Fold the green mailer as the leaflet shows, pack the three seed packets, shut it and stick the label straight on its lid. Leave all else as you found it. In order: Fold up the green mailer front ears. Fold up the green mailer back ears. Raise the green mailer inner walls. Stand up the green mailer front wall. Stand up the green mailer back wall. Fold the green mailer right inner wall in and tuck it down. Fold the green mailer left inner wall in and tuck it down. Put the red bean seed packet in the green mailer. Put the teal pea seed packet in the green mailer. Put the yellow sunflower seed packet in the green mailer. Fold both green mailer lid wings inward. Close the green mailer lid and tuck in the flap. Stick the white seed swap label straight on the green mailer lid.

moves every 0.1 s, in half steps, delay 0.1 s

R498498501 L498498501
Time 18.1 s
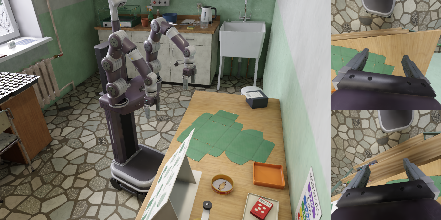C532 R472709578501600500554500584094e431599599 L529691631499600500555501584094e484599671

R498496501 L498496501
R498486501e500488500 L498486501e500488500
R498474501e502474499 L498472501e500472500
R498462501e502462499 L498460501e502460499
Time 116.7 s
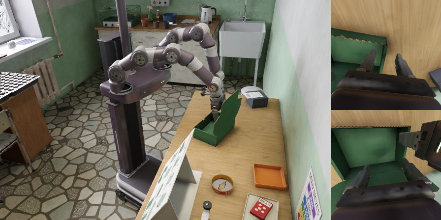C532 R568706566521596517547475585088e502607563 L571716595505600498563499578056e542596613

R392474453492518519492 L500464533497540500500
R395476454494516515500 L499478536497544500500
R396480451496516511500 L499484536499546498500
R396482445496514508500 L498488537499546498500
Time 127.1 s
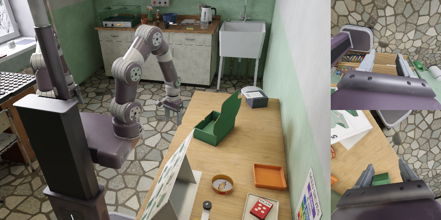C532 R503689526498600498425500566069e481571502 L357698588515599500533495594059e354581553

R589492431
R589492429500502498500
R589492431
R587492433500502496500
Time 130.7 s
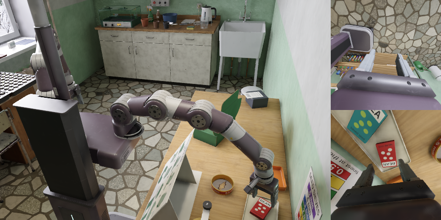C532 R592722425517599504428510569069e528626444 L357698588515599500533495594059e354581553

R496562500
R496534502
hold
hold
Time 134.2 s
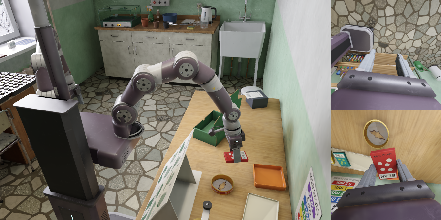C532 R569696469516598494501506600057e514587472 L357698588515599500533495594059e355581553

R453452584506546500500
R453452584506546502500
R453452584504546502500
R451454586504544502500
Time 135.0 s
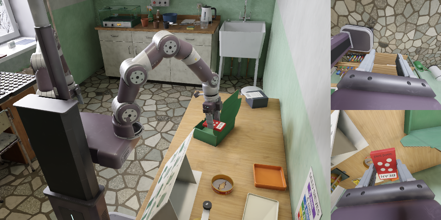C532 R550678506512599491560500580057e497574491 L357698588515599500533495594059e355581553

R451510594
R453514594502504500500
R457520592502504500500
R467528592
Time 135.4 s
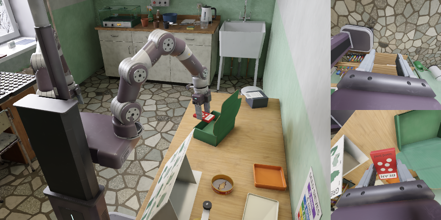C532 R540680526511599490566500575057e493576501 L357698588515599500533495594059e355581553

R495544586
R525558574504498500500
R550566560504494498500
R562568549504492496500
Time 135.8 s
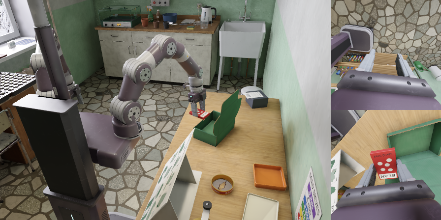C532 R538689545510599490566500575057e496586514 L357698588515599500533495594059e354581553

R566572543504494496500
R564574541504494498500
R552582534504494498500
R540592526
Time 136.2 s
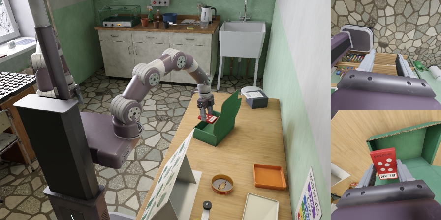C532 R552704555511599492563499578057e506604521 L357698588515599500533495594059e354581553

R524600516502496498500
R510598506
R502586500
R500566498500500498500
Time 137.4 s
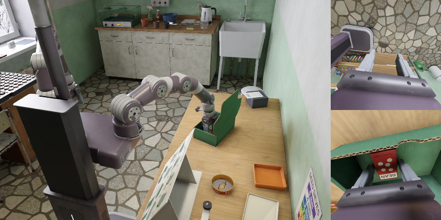C532 R558734559513599493560498580070e511633526 L357698588515599500533495594059e354581553

R500490498
R498452498
R498410498502500500500
R492390494
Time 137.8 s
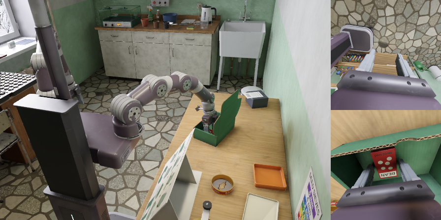C532 R558730559513599493560498580070e511630526 L357698588515599500533495594059e354581553

R482388486500502500500
R468394474498504500500
R456402464498506502500
R446412456498508504500
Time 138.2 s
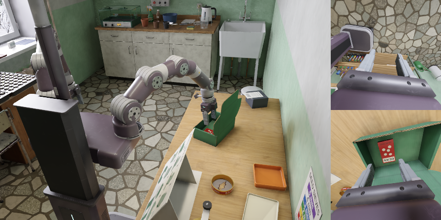C532 R554707556514599494561496579070e507608522 L357698588515599500533495594059e354581553

R440414449496508504500
R445418440496508504500
R457426430496506504500
R481440414
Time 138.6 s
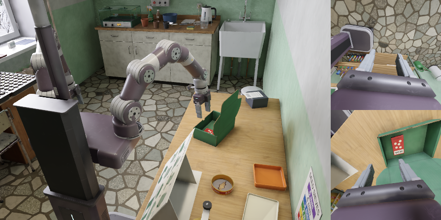C532 R543690546512599492565498576070e498588514 L357698588515599500533495594059e354581553

R505456402
R525470396498498502500
R535478396498496502500
R539484394498496500500
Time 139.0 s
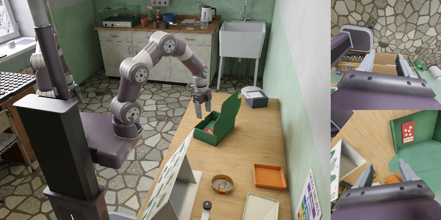C532 R543680527511599492566499575070e495577501 L357698588515599500533495594059e354581553

R539488394498496500497
R535500392498494500497
R533510392498490498500
R531522392498488498500
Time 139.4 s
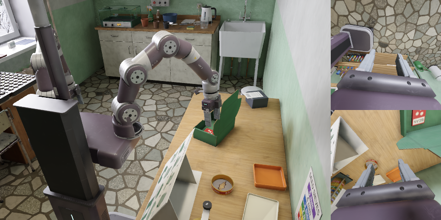C532 R551678505511599492563500578067e498575490 L357698588515599500533495594059e354581553

R529532394498488498500e534510454 Le500500498
R527536398498486498500
R527538396498486498500
R525536396500486498500
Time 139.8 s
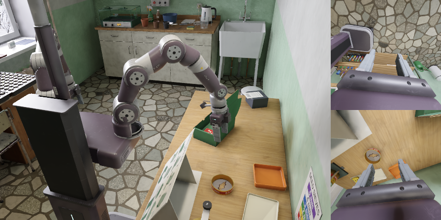C532 R558684483512599492555500583067e504577480 L357698588515599500533495594059e354581553

R525536396500486498500
R527536396498486498500
R527536398498486498500
R527538396498486496500
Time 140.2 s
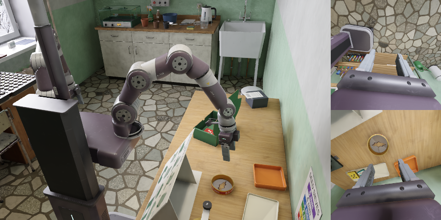C532 R563692461514599494546499589067e511583468 L357698588515599500533495594059e354581553

R525538396498486496500
R525538396498486498500
R525536396498486498500
R525536396498486496500
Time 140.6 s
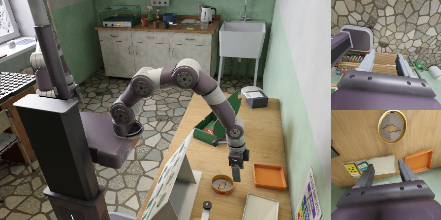C532 R569701440515599495536499593067e516592455 L357698588515599500533495594059e354581553

R525538398498486496500
R527538398498488498500
R527538396498488498500
R525536398498486496500
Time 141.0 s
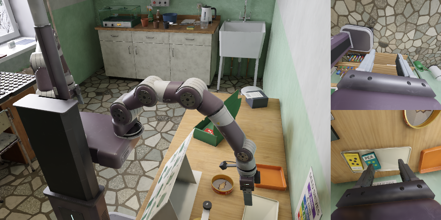C532 R575709418517598496527499596067e519606442 L357698588515599500533495594059e354581553

R523534406498486496500
R513522440
R504506478
R500498496498500498500
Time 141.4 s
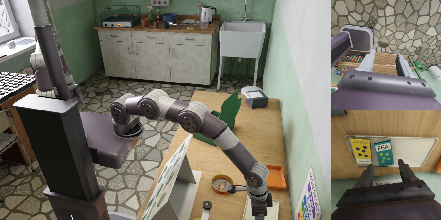C532 R580716400518598497518499598067e520621432 L357698588515599500533495594059e354581553

hold
R498506500
R502542500500500504500
R506576502500498506500
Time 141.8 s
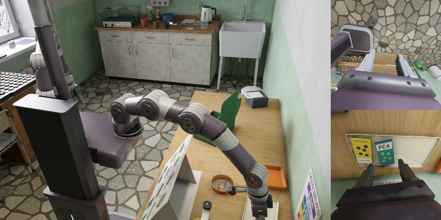C532 R580717399519598497518500598067e520622431 L357698588515599500533495594059e354581553

R504582502500498504500
R502560500
R498532500500500500500
hold
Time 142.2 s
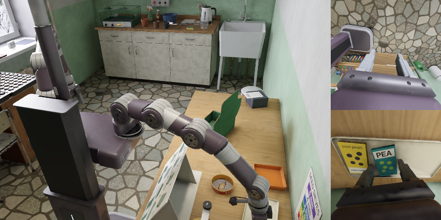C532 R581732399515599497517500598067e522638431 L357698588515599500533495594059e355581553

hold
R498496500500500500496
hold
R500498500500500498496
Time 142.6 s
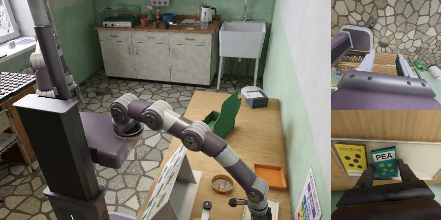C532 R581733400515599497517500598063e522640431 L357698588515599500533495594059e354581553

hold
R498498502500500500496
hold
R498498502500500500496
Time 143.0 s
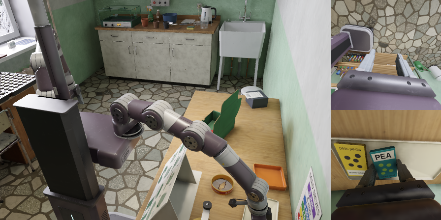C532 R581733400516599497517500598058e522640431 L357698588515599500533495594059e354581553

hold
R498498500
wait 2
R496456508500502500500
R494414520
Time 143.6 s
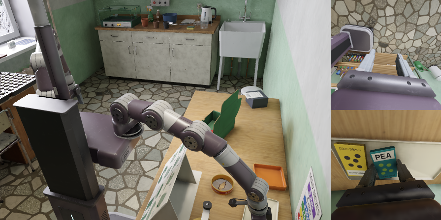C532 R581733400515599498518500598057e522640431 L357698588515599500533495594059e355581553

R486408546500506500500
R475430574500510502500
R471444592500512502500
R469452596502514502500
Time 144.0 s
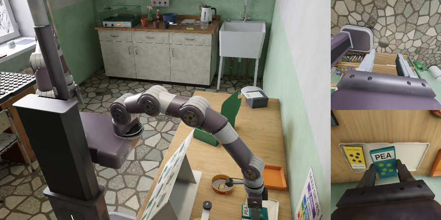C532 R578716411516599496523501597057e522617436 L357698588515599500533495594059e354581553

R469456598502514502500
R469456598500514502500
R469456598500512500500
R469456598502512500500
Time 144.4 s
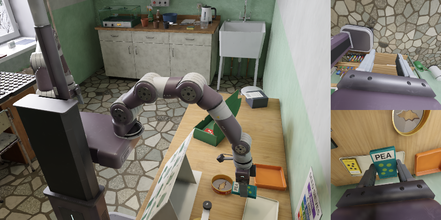C532 R572707432515599494533501594057e519601449 L357698588515599500533495594059e355581553

R469456598502514502500
R469458598502514502500
R469458598500514500500
R469458596500514500500
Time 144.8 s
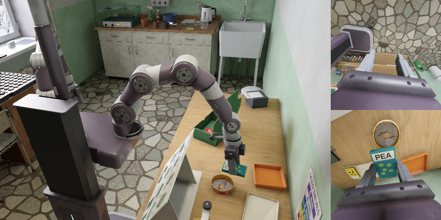C532 R566698452514599493542500591057e514589462 L357698588515599500533495594059e355581553

R469456596502514500500
R469456596502512502500
R469456598502512502500
R471458598502514500500
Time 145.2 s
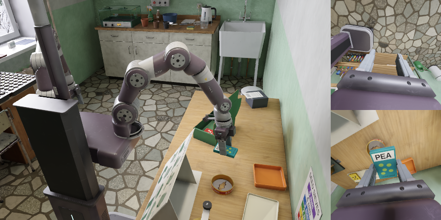C532 R559689473514599491551501586057e508581474 L357698588515599500533495594059e355581553

R469458596502514500500
R469458596500514500500
R467462596500512502500
R465468600502512502500
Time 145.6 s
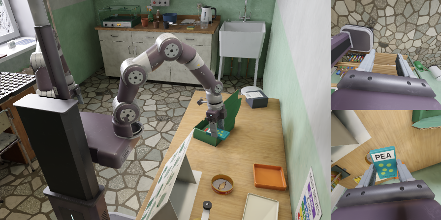C532 R553681494513599490559500580057e500575484 L357698588515599500533495594059e355581553

R461480600502510500500
R457492598502508500500
R453504598502506500500
R451512598502504500500
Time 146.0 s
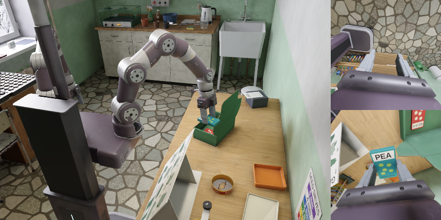C532 R545678515512599489565500576057e495574494 L357698588515599500533495594059e355581553

R453516596502504500500
R459520596
R481536592
R507550586502498500500
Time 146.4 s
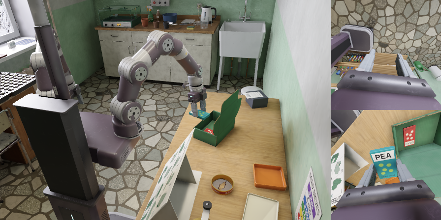C532 R536682535512599489566500575057e492578506 L357698588515599500533495594059e355581553

R535562570504496498500
R558570556504494498500
R568570547504494498500
R568572545504492496500
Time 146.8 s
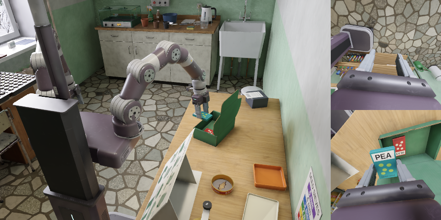C532 R545696550512599490564500577057e499592517 L357698588515599500533495594059e355581553

R560578539504492496500
R552586532
R534596522502496498500
R518598510
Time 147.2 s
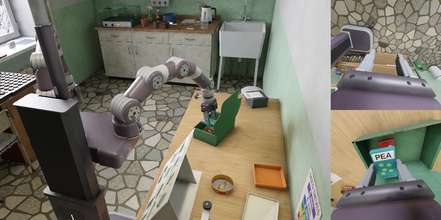C532 R557713558513599491561499579057e508613524 L357698588515599500533495594059e354581553

R506584502
R500560500
R498530500500500500500
hold
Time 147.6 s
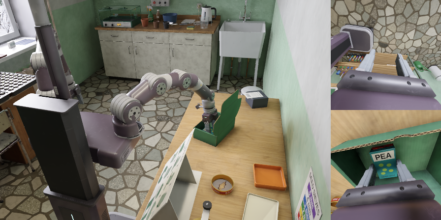C532 R558730558513599492560499580057e511629526 L357698588515599500533495594059e354581553

hold
R498500498
R498500498500500500513
hold
hold
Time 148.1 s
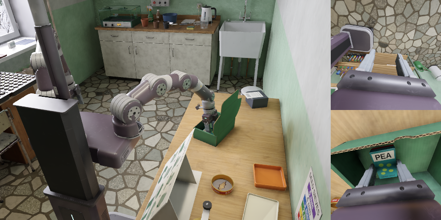C532 R558730559513599492560499580061e511631526 L357698588515599500533495594059e354581553

hold
R500490498
R498450498502500498500
R494410498
